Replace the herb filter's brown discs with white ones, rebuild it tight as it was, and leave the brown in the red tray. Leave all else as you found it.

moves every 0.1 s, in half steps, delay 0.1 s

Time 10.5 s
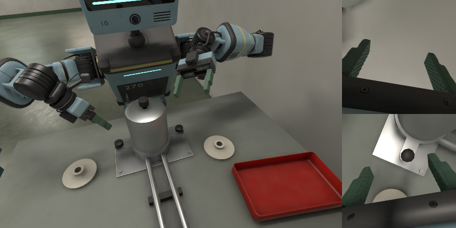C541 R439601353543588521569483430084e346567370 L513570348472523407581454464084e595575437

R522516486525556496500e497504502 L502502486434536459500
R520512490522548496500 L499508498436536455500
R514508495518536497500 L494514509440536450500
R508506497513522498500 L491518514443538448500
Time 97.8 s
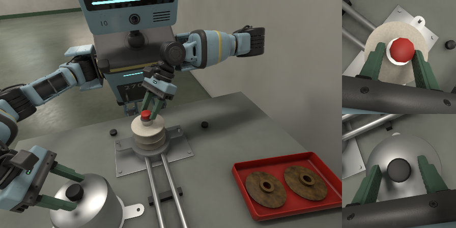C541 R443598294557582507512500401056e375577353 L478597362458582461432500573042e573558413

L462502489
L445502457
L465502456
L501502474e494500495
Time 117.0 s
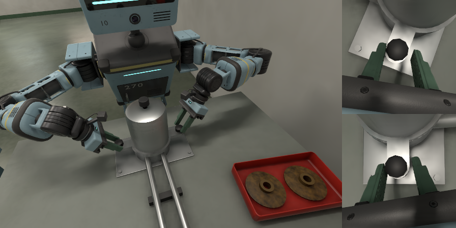C541 R451624352551582527546501411039e352592363 L500624368450582473454501589039e591584427

R504500522 L495500476e491498484
R461500502 L537500500e515502526
R442498476 L561498524
R457500470 L548500531
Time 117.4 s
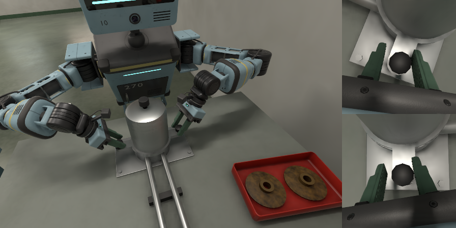C541 R447624352552581526545499411039e348592365 L504625368449582474455500589039e593585431

R494500475 L508498524
R538500497 L463500500
R558502521 L443500478
R531500514 L468502484
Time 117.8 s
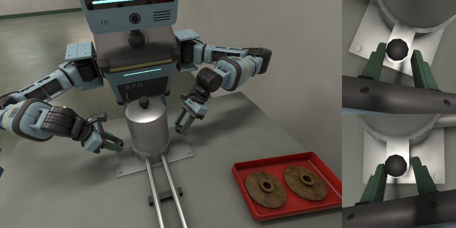C541 R451624352550582527546501411039e352593363 L501624368450582473454501589039e591584428

R491498502 L506502498
R482498496 L518502501
hold
hold
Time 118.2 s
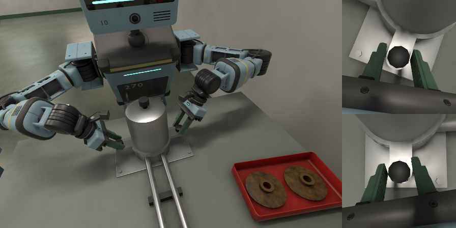C541 R449624352551582526545500411038e350593364 L502625368449582474454500589038e592585429

L500500500
R501500502500500500462 L500500500500500500462
hold
L500500500
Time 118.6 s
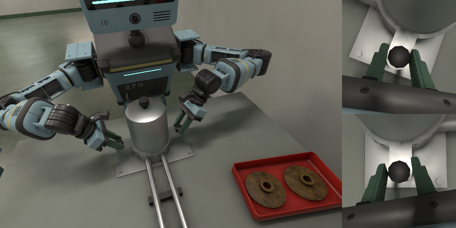C541 R449624352551582526545500411031e350593364 L502625368449582474455500589031e592585429

hold
R499500498500502500500 L500500500500502500500
R500500497500510500500 L500500500500510500500
R500500497500522500500 L500500500500522500500
R499500496500536500500 L498500501500536500500e493502488
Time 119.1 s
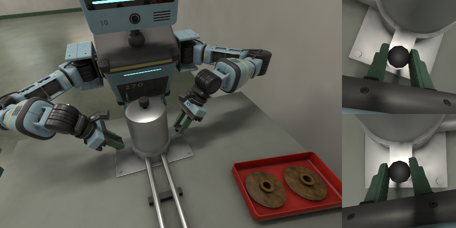C541 R449624352552582524542500409031e349593365 L502625368448582476458500591031e591586428

R501500494500544500500e473488518 L498500501500544500500
R499500496500538500500 L498500501500538500500
R500500497500528500500 L501500502500528500500
R500500497500516500500 L503500500500516500500
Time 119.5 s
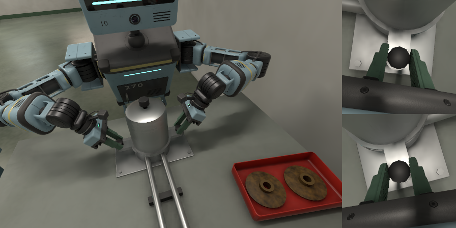C541 R449624351557582509516500401031e345591367 L502625368443582491484499599031e590587425

hold
L502500499
hold
R500500497500506500539 L502500499500504500539
L502498499
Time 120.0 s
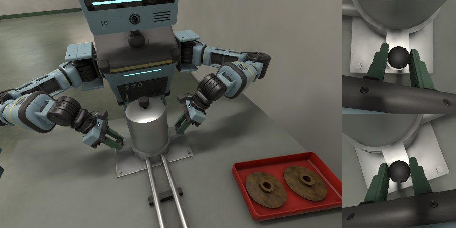C541 R449624351557582508514500401031e345591367 L502625368443582493487499599031e589587425

R500498500
L500498500
R497496500500500500500 L501496502499500498500
R489484498 L511484502
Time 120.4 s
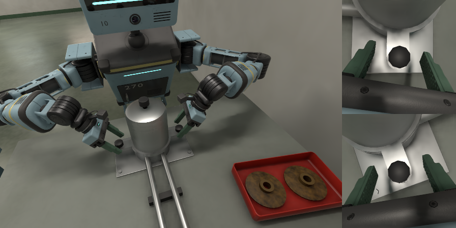C541 R449623351557582507512500401070e345591368 L502624368443582493488499599070e589587425

R475468496 L525466504
R458446494500498500500 L542444509500498500500
R444428489500494500500 L557426512500494500500
R435420484500490500500 L566418518501490502500e525464554
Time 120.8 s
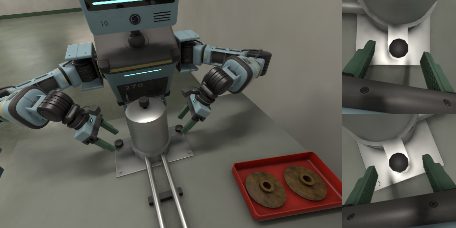C541 R442614350557582507513500401070e340587372 L509615369444582492486500599070e593583431

R432420479501486502500 L571418521501488502500
R432426476501484502500 L570424523500486500500
R438434477500484500500 L562434523500484500500
R451452482500486500500 L547448519500486500500
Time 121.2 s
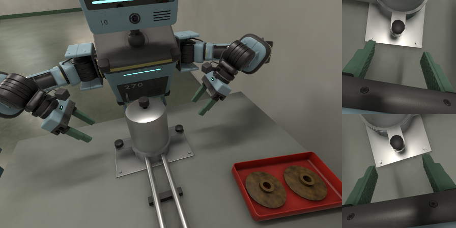C541 R427598345556582513523500403070e337583375 L524598374444582486476500597070e597577443

R469470488500490500500 L532468513500492500500
R485486494 L516486505500496500500
hold
hold
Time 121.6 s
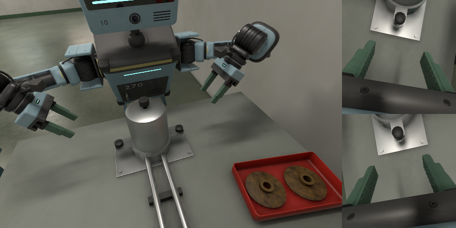C541 R421592343555582517529500404070e337582375 L530592376445582483471500596070e598576447

hold
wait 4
L500498500
hold
L500500500
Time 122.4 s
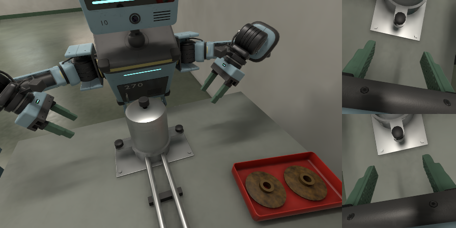C541 R422592343555582517529500404070e337582375 L530591376445582483471500596070e598576447

hold
hold
hold
hold
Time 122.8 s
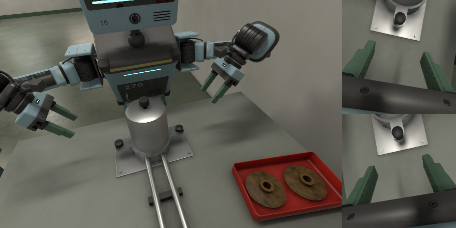C541 R422592343555582517529500404070e337582375 L530591376445582483471500596070e598576447

hold
hold
hold
hold
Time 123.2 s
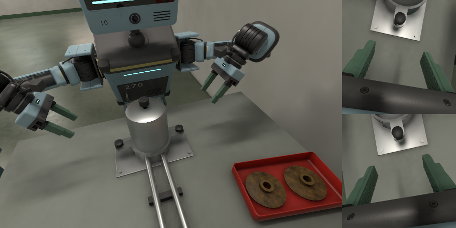C541 R422592343555582517529500404070e337582375 L530591376445582483471500596070e598576447

done
